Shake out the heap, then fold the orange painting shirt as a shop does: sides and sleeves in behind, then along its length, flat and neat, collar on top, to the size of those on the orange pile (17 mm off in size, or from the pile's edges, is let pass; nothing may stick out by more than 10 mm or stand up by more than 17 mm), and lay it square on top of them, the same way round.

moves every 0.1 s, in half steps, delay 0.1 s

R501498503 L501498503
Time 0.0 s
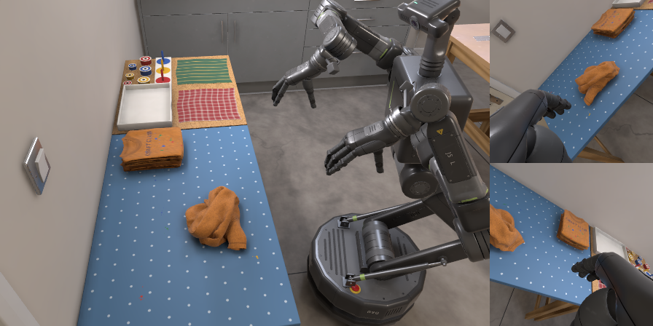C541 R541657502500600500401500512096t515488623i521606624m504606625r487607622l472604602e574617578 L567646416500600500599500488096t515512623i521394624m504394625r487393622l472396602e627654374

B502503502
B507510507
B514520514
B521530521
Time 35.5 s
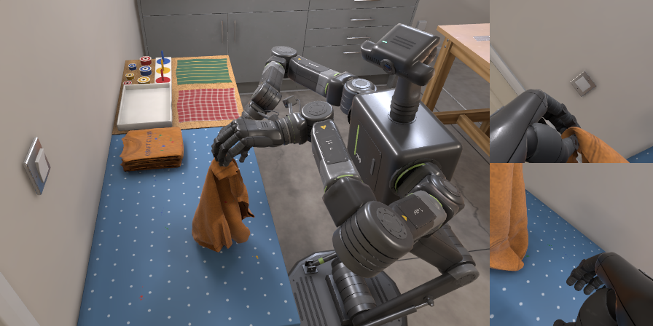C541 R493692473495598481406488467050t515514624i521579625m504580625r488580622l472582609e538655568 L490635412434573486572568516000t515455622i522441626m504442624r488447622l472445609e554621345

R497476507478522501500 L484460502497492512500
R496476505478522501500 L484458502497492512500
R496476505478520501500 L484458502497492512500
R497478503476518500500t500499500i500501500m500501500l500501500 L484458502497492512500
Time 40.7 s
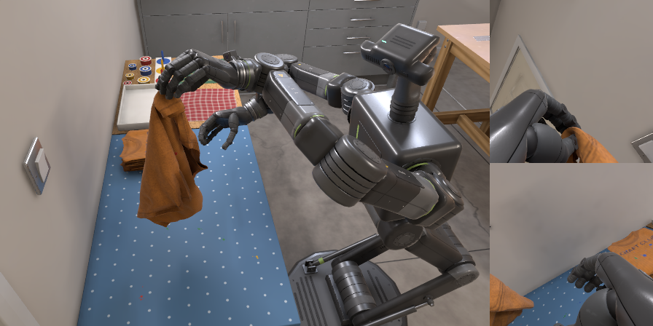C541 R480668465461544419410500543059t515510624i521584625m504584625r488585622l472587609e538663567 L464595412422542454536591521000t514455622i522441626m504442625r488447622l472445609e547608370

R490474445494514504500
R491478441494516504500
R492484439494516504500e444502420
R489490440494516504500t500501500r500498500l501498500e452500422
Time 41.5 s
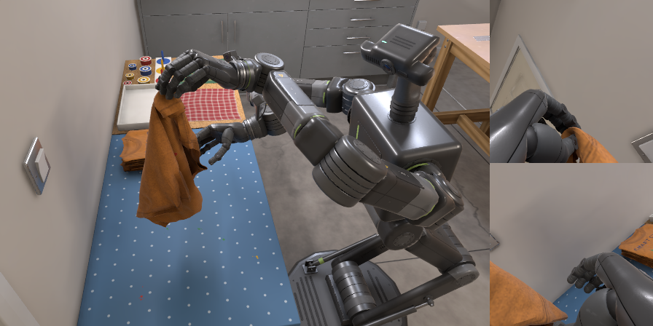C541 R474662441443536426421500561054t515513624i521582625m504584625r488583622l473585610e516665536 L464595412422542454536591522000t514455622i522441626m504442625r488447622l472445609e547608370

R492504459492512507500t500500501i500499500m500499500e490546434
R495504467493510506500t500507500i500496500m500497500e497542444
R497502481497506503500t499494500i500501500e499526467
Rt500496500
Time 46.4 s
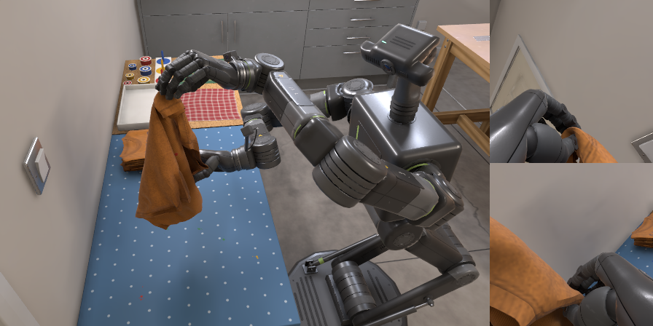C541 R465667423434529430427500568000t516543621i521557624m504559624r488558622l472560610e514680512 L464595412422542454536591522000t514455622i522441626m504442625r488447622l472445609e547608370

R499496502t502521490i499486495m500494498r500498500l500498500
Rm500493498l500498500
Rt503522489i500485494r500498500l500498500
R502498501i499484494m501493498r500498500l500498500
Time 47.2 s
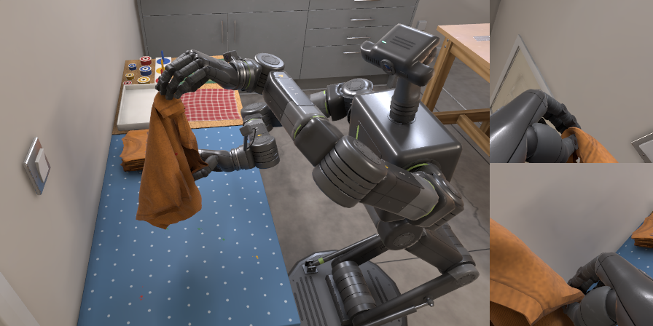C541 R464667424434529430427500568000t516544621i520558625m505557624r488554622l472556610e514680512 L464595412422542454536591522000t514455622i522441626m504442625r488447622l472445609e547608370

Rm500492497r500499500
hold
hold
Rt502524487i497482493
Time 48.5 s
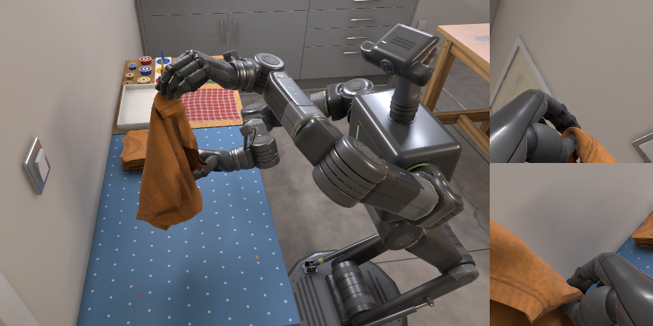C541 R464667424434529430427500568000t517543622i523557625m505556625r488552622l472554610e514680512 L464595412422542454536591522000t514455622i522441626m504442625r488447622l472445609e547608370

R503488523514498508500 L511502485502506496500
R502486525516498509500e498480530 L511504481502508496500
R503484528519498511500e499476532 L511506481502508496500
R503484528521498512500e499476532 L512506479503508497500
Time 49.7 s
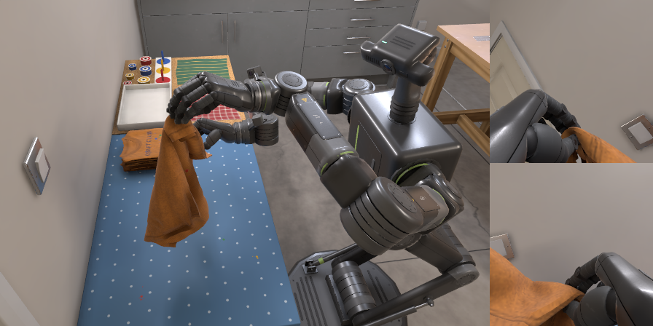C541 R465655441430541442429453552000t518544622i523557625m505555624r488551622l473553610e515666532 L470601400419551471548586518000t515455622i522441626m504442624r488447622l472445609e556612349

R506460527530496511500e508454530 L515512476500510496500
R509456524530496511500e508456530 L519510478502510496500
R509454524531496509500e510458526 L518510480502510496500
R507450523531496509500m500493497e513456525 L516508479502510496500
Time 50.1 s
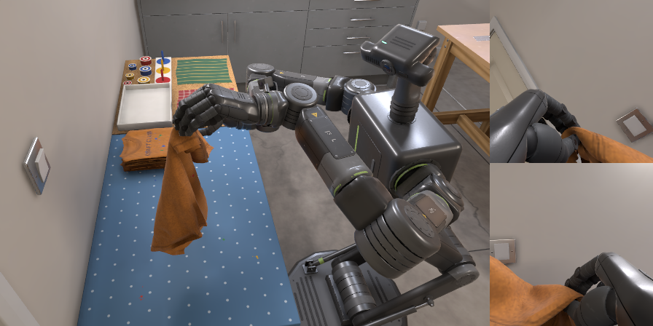C541 R466648446428547449432439540000t517545622i523557625m505554624r488551622l473553610e516657538 L473604396419554477552584514000t515455622i522441626m504442624r488447622l472445609e561616341

R508450521529496509500t503525487e514456524 L515510481502510496500
R509450519529496509500e513456519 L515510481502510496500
R507448518530496507500e513458519 L514510484500510496500
R508446517530496507500r500499500e514458517 L515508487500510496500
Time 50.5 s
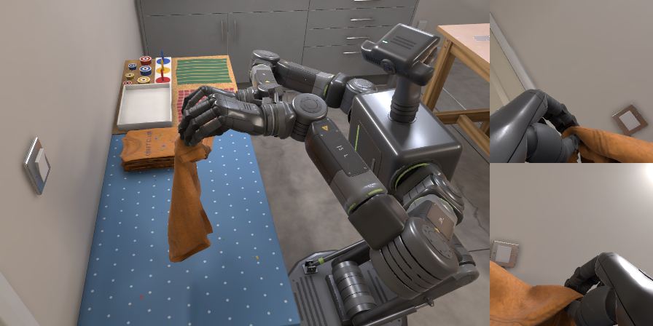C541 R467637451426553459436426521000t516545622i523556625m504554624r488551622l473553610e519648543 L476607391419556484555583511000t515455622i521441626m504442624r488447622l472445609e566620335

R508444517526498505500l500499500e514456513 L514506489502508496500
R509442515526498505500i497482492e514456508 L512504488502508496500
R508442512525498502500e514456508 L511502490500508496500
R506442511523498502500 L510502491500506496500
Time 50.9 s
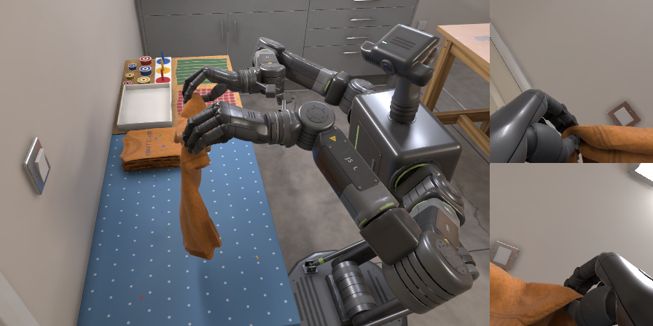C541 R468626455424557469439421504000t516546622i525554625m504554624r488550622l473552610e522639546 L479609389420559490558581508000t515455622i521441626m504442624r488447622l472445609e571623331

R506444511523498504500t503525487i493485494m500492497 L510504493500504496500
R507446510521498503500 L507504494502506496500
R506448507519500502500 L507500494
R506456505515500500500i499482492 L507500494501504498500
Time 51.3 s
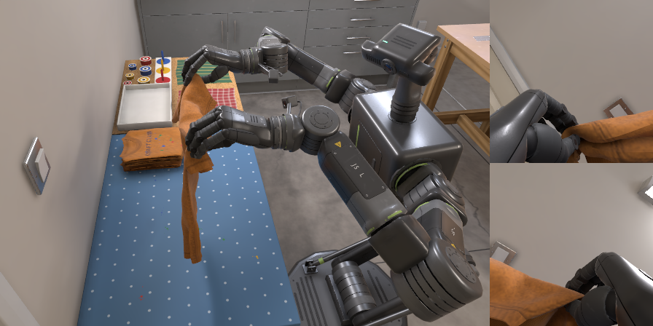C541 R469615457424561477440421490000t513547622i520555625m503555625r488550622l473552610e524631547 L480610387421561493561579506000t515455622i521441626m504442624r488447622l472445609e574624328

R505472504511500500500r500499500
R503486503
Rt508525487m502489495l500499500
hold
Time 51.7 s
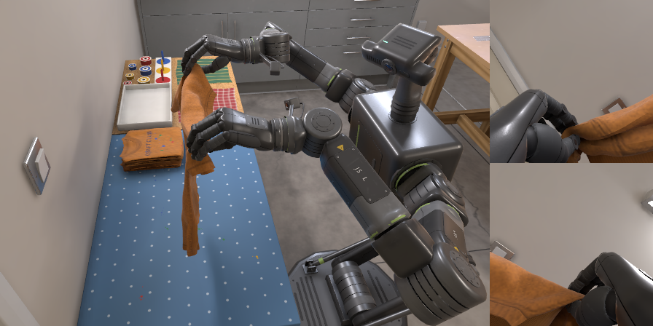C541 R469610458424562481440421485000t511547622i517555625m503556626r488549622l473552610e525627546 L481610387421562495561579505000t515455622i521441626m504442624r488447622l472445609e575625327

L502498501
hold
R504498502
L504498502
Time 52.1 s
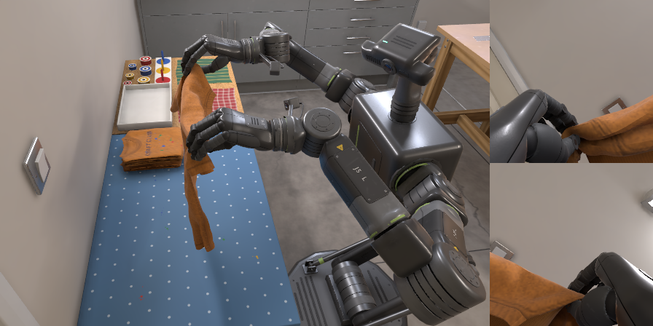C541 R469610458424562481440421485000t511547622i517555625m503556626r488549622l473551610e525627546 L480610387421562495561579505000t515455622i521441626m504442624r488447622l472445609e575625327

R503498503
hold
hold
hold
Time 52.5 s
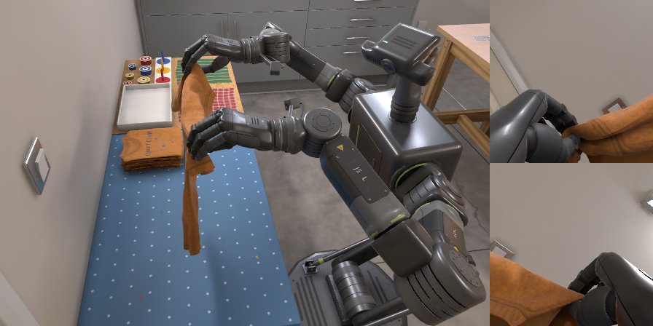C541 R469610458424562481440421485000t511547622i517555625m503556626r488549622l473551610e526627546 L481610387421562495561579505000t515455622i521441626m504442624r488447622l472445609e575625327

hold
hold
hold
hold
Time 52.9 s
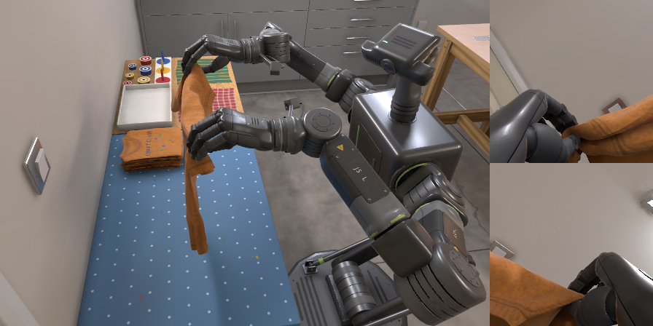C541 R469610458424562481440421485000t511547622i517555625m503556626r488549622l473551610e526627546 L481610387421562495561579505000t515455622i521441626m504442624r488447622l472445609e575625327

hold
hold
hold
hold
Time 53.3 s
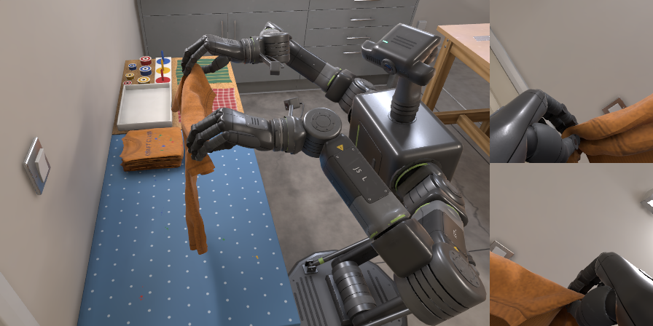C541 R469610458424562481440421485000t511547622i517555625m503556626r488549622l473551610e526627546 L481610387421562495561579505000t515455622i521441626m504442624r488447622l472445609e575625327

hold
hold
hold
hold
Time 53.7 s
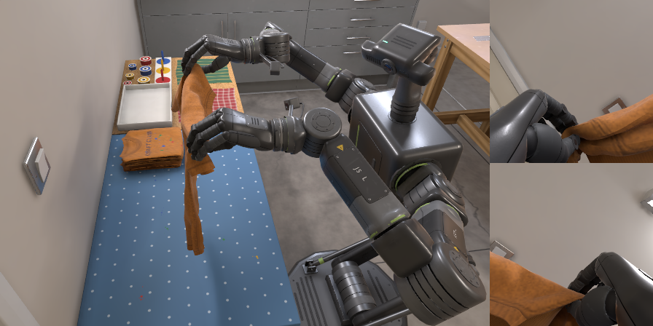C541 R469610458424562481440421485000t511547622i517555625m503556626r488549622l473551610e526627546 L481610387421562495561579505000t515455622i521441626m504442624r488447622l472445609e575625327

hold
hold
hold
hold
R494468499e505480494 L493468501
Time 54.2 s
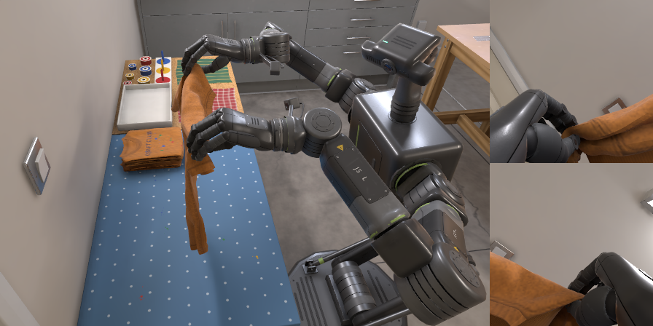C541 R469610458424562481440421485000t511547622i517555625m503556626r488549622l473551610e526627546 L481610387421562495561579505000t515455622i521441626m504442624r488447622l472445609e575625327

R481440498 L480438500
R460426495 L460424495
R454444495 L454444495
R500524500 L500526500e503510493
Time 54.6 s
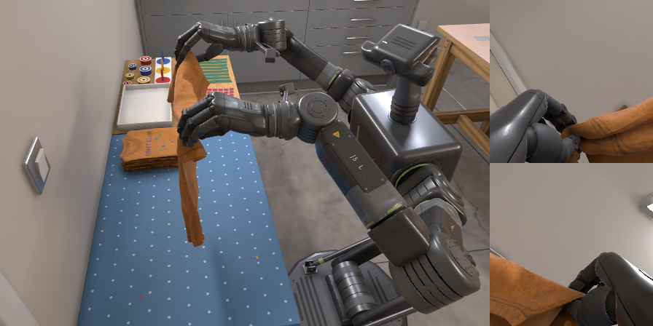C541 R464600457424562481440422485000t511547622i517555625m503556626r488549622l473551610e526622542 L476600386422562495562579505000t515455622i521441626m504442624r488448622l472445609e572621331

R555602509 L555604509e533542460
R567598512 L567598508499500502500
R539540506 L539538506
R476448496e499476482 L477446498
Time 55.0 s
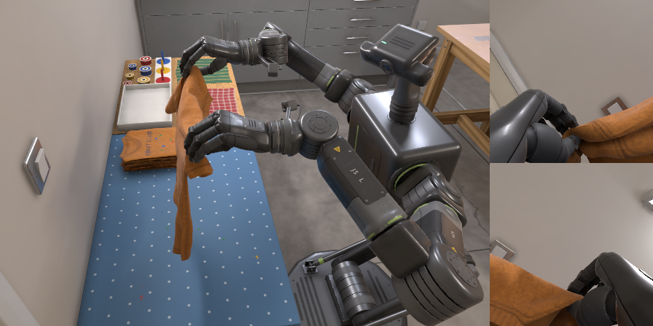C541 R468611458424562481440421485000t511547622i517555625m503556626r488549622l473551610e526627547 L479611387422562495562579505000t515455622i521441626m504442624r488448622l472445609e575626327

R423378490e495448452 L423376492
R433388494e496454455 L432388491
R477454498
R531542505 L532542506
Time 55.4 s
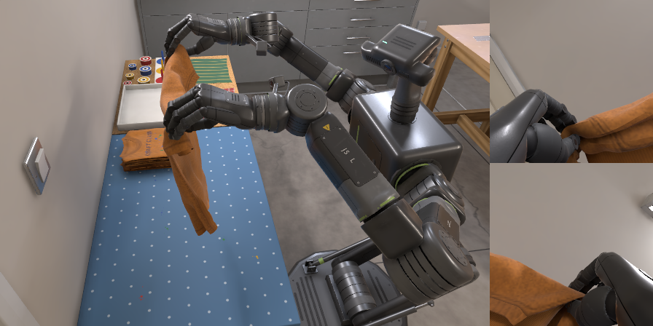C541 R459596457424562481439422485000t511547622i517555625m503556626r488549622l473551610e525620540 L471597386422562494562578505000t515455622i521441626m504442624r488448622l472445609e570619333

R572610510e505550553 L575608509
R571610512e507544547 L570610509
R542558508 L541558505
R487476499 L489478500
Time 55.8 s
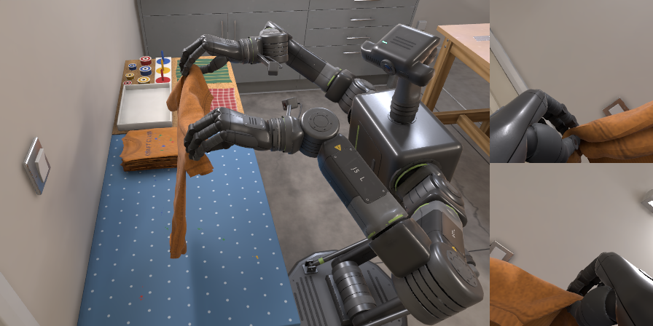C541 R469612458423561481441421485000t511547622i517555625m503556626r488549622l473551610e526627547 L481612387421561494561579505000t515455622i521441626m504442624r488448622l472445609e575626327

R441410491 L442410494e471458535
R446412493 L443410494e473456536
hold
R516520503 L518520504
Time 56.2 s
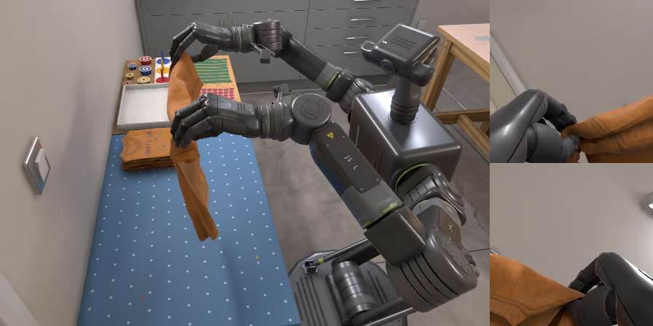C541 R462601457424562481440422485000t511547622i517555625m503556626r488549622l473551610e525623542 L473601386422562494562578505000t515455622i521441626m504442624r488448622l472445609e571621331

R539560506 L540562505
R532564506 L533566504
R514542504e501518513 L514542504
R502518501e500506504 L501516503
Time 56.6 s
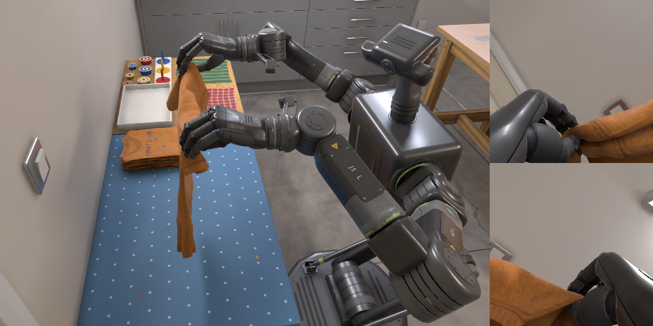C541 R467610458423561481440421485000t511547622i517555625m503556626r488549622l473551610e525627545 L478610387421561494561579505000t515455622i521441626m504442624r488448622l472445609e573625328

Re501500503
L504498502
hold
hold
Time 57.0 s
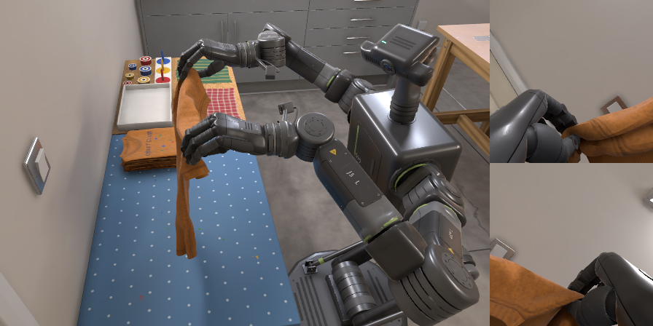C541 R467613458424562481440421485000t511547622i517555625m503556626r488549622l473551610e525628546 L478613387421562494561579505000t515455622i521441626m504442624r488448622l472445609e573626327

hold
hold
hold
R502498501
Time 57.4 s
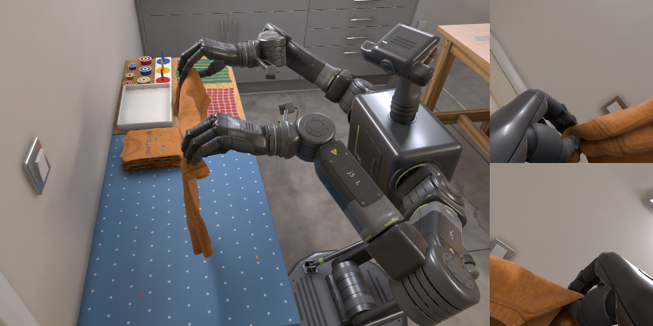C541 R467613458424562481440421485000t511547622i517555625m503556626r488549622l473551610e525627546 L478613387421562494561579505000t515455622i521441626m504442624r488448622l472445609e573626327

hold
hold
hold
hold
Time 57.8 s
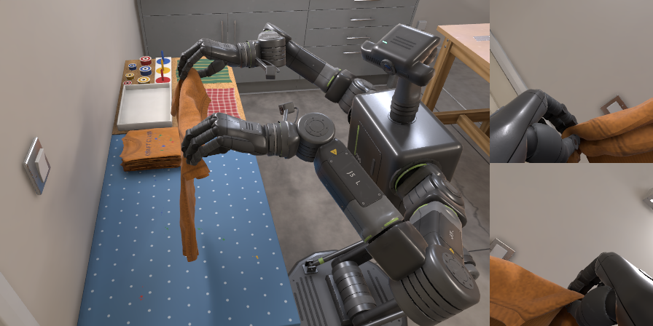C541 R467613458424562481440421485000t511547622i517555625m503556626r488549622l473551610e525628546 L478613387421562494561579505000t515455622i521441626m504442624r488448622l472445609e573626327

hold
hold
hold
hold
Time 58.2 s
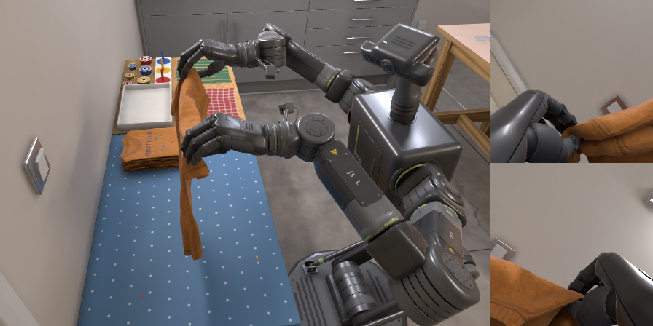C541 R467613458424562481440421485000t511547622i517555625m503556626r488549622l473551610e525628546 L478613387421562494561579505000t515455622i521441626m504442624r488448622l472445609e573626327

hold
hold
hold
hold
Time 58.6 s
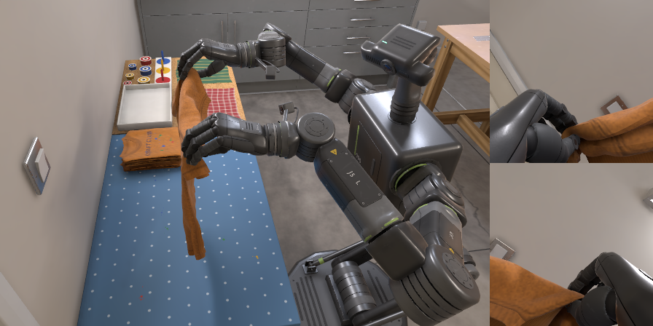C541 R467613458424562481440421485000t511547622i517555625m503556626r488549622l473551610e525628546 L478613387421562494561579505000t515455622i521441626m504442624r488448622l472445609e573626327

hold
hold
hold
hold
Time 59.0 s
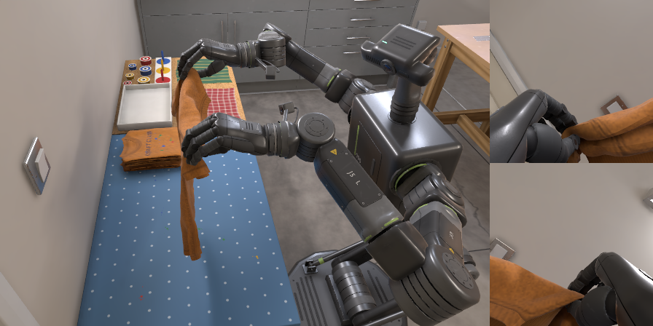C541 R467613458424562481440421485000t511547622i517555625m503556626r488549622l473551610e525628546 L478613387421562494561579505000t515455622i521441626m504442624r488448622l472445609e573626327

hold
hold
hold
hold
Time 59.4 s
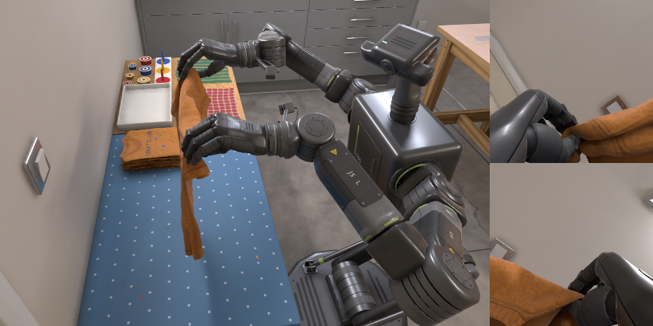C541 R467613458424562481440421485000t511547622i517555625m503556626r488549622l473551610e525628546 L478613387421562494561579505000t515455622i521441626m504442624r488448622l472445609e573626327

hold
hold
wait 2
R487500499 L486500498
R470504498 L469502495e491498505
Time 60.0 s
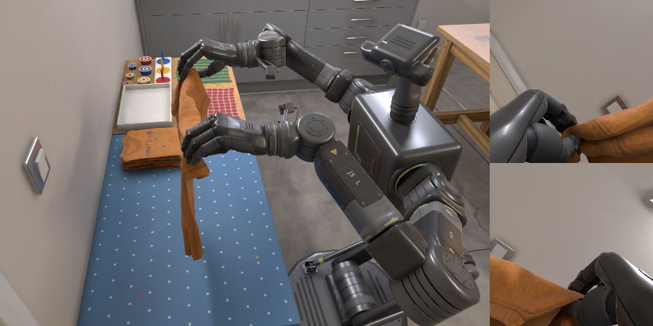C541 R467613458424562481440421485000t511547622i517555625m503556626r488549622l473551610e525628546 L478613387421562494561579505000t515455622i521441626m504442624r488448622l472445609e573626327

R459508495 L459506495
R456508496 L459508495
R456508496 L457512494
R457512494e490508487 L455512493
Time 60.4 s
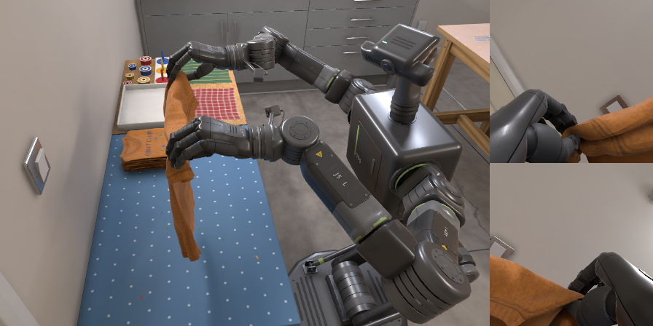C541 R459614456424562481440422485000t511547622i517555625m503556626r488549622l473551610e523630544 L470614385422562494562579505000t515455622i521441626m504442624r488448622l472445609e570627329

R452514494e489510486 L453514492
R450514493e487516485 L451516491
R449518492e485516485 L449516492
R446526493e488518484 L447524492
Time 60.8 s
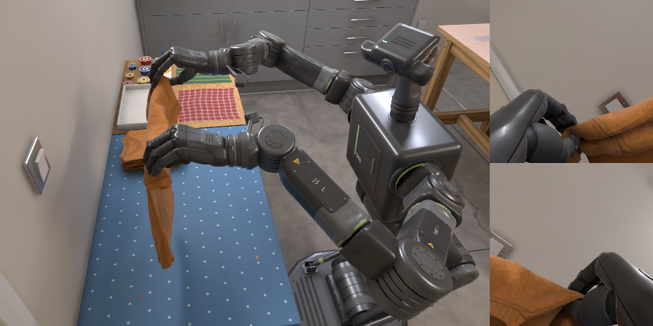C541 R448617455424562481440421485000t511547622i517555625m503556626r488549622l473551610e521632540 L459617383422562494562579505000t515455622i521441626m504442624r488448622l472445609e565628331

R444522493e487518481 L444522493
R444526493e486520478 L444526493
R438530492e483520470 L438532492500500500500
R433536492500498500500e482522468 L434534490498500499500
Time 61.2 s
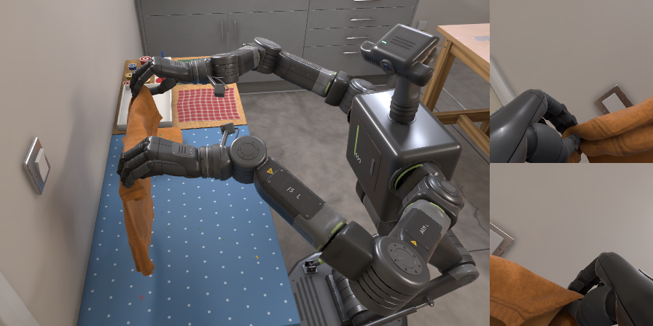C541 R436623453424562481440422485000t511547622i517555625m503556626r488549622l473551610e518635536 L447623381422562494562578505000t515455622i521441626m504442624r488448622l472445609e559631335

R433542492501498498500e482522466 L434542490499500497500
R440546493e484522467 L441544491
R463550494500500496500 L461552494501502498500
R486556498501500494500 L484558497501502494500
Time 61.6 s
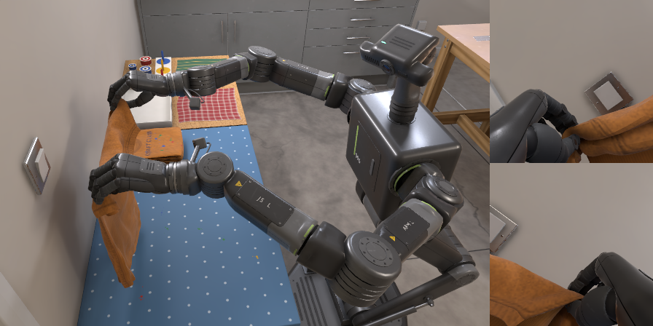C541 R421632451425563481439422484000t511547622i517555625m503556626r488549622l473551610e514639529 L433633379423563494563577504000t515455622i521441626m504442624r488448622l472445609e552635340

R506562501501498492500 L506564501500500491500
R522572505502498490500 L523570504500500489500e508520486
R532572508503498488500 L532570506501502487500
R538566508504498486500e505518522 L539566506501502487500
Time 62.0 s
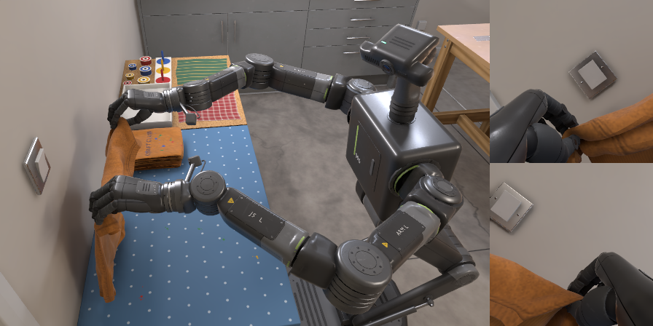C541 R421647450429568481434427483000t511547622i517555625m503556626r488549622l473551610e514646530 L432647379427568495568573504000t515455622i521441626m504442624r488448622l472445609e551641339

R545558507504498486500e508512526 L547560508499502487500
R553556508503498488500e508514526 L555556509499502487500
R561554510503498488500e511516529 L561552510501502487500
R565548512503498488500e513514530 L566548510501502487500
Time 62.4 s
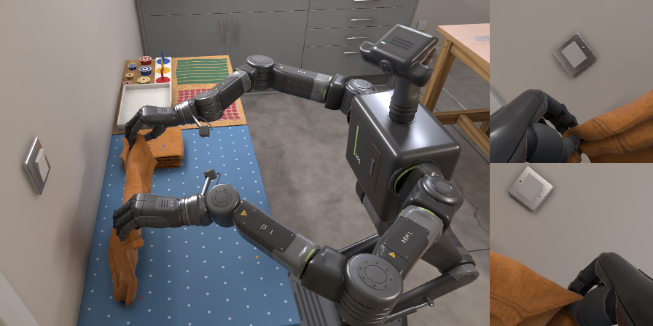C541 R430661452436574482428433480000t511547622i517555625m503556626r488549622l473551610e515650536 L442661380433574497574567503000t515455622i521441626m504442624r488448622l472445609e556644334

R569548511503498488500e515512531 L569546511501502487500
R570548509504498486500 L569546511499502487500
R568546511504498486500 L568546511499502487500
R565546512504498486500 L565546512499502487500
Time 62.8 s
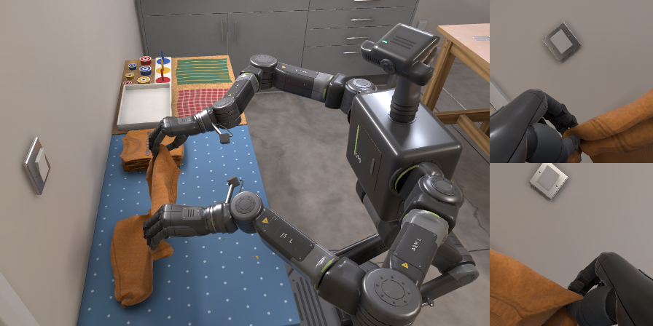C541 R445671454442580483423440478000t511547622i517555625m503556626r488549622l473551610e519653543 L456671383440580498580560503000t515455622i521441626m504442624r488448622l472445609e562647329

R563544511506498487500 L561544510500502485500
R564542509507498485500e510504517 L563544511500502485500e522502486
R561542510505498485500e510500517 L563540511500504485500
R561538510505498485500 L561538510500504485500
